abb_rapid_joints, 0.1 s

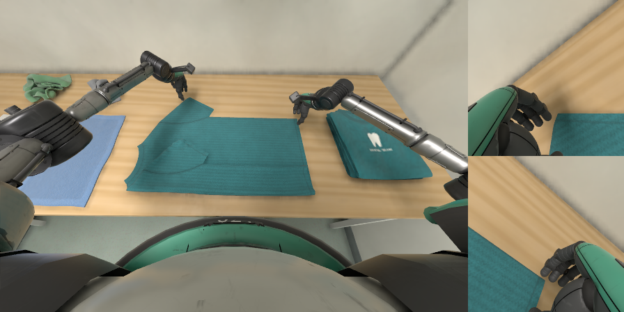R joints 45 54 -55 97 38 -57 44, 552 -264 874, 0 0 -100, 100 -1 0, 44, tips 15 18 124, 21 76 125, 4 77 125, -12 77 122, -27 79 109. L joints 66 30 -68 55 48 -49 30, 686 230 880, 1 0 -100, -100 -1 -1, 43, tips 15 -18 124, 21 -76 125, 4 -76 125, -12 -77 121, -28 -79 109. Torso joints 317. Base. Head 0 57. Camera 93 0 1356, 49 0 -87, 0 -100 0
T_ROB_R: MoveAbsJ [44.6,53.9,-55.4,96.5,38.0,-57.1,44.0], vmax, fine, tool0;
T_ROB_R: g_MoveTo 43.8;
T_ROB_R: Set_thumb [15.1,17.7,124.2];
T_ROB_R: Set_index [21.0,76.4,125.2];
T_ROB_R: Set_middle [4.3,76.6,125.1];
T_ROB_R: Set_ring [-12.4,77.1,121.8];
T_ROB_R: Set_little [-27.4,79.2,109.4];
T_ROB_L: MoveAbsJ [65.9,29.8,-67.6,55.0,48.3,-48.7,30.5], vmax, fine, tool0;
T_ROB_L: g_MoveTo 43.2;
T_ROB_L: Set_thumb [15.2,-17.9,123.9];
T_ROB_L: Set_index [21.0,-76.1,125.4];
T_ROB_L: Set_middle [3.6,-76.2,124.8];
T_ROB_L: Set_ring [-12.5,-76.6,121.5];
T_ROB_L: Set_little [-27.6,-78.6,109.1];
Set_torso [317.5];
Set_base [0.0,0.0,0.0];
Set_head [0.1,57.3];

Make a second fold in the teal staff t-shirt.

T_ROB_R: MoveAbsJ [44.4,53.3,-55.6,95.5,37.6,-56.4,43.9], vmax, fine, tool0;
T_ROB_R: g_MoveTo 47.3;
T_ROB_R: Set_thumb [15.1,15.7,124.2];
T_ROB_R: Set_index [21.0,78.4,125.2];
T_ROB_R: Set_middle [4.3,78.6,125.1];
T_ROB_R: Set_ring [-12.4,79.1,121.8];
T_ROB_R: Set_little [-27.4,81.2,109.4];
T_ROB_L: MoveAbsJ [65.7,28.9,-67.6,53.4,48.3,-47.8,29.9], vmax, fine, tool0;
T_ROB_L: g_MoveTo 47.4;
T_ROB_L: Set_thumb [15.2,-14.9,123.9];
T_ROB_L: Set_index [21.0,-78.1,125.4];
T_ROB_L: Set_middle [3.6,-78.2,124.8];
T_ROB_L: Set_ring [-12.5,-78.6,121.5];
T_ROB_L: Set_little [-27.6,-80.6,109.1];
Set_base [-0.3,0.0,0.0];
